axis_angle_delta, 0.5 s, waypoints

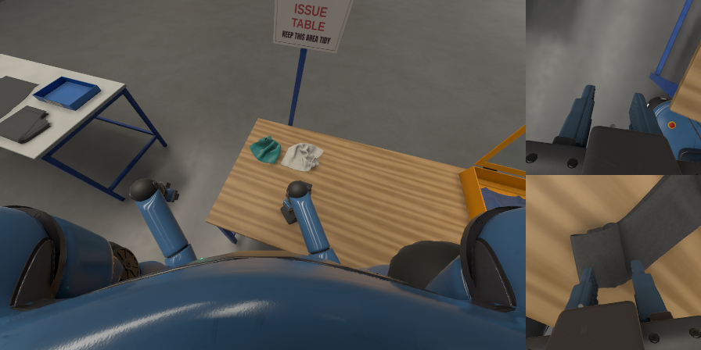R 388 -149 77, 6 -9 -99, 54 -83 11, 41. L 400 403 192, 32 15 -93, -15 -97 -21, 42. Base. Head 0 60. Camera 96 0 898, 50 0 -87, 0 -100 0

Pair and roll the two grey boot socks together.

right position: -1.0 1.6 -0.6; rotation: -0.84 -0.52 -0.15 11.7
left position: 0.0 0.0 0.0
base: 0.0 0.0 0.0
head: 0.1 -0.1
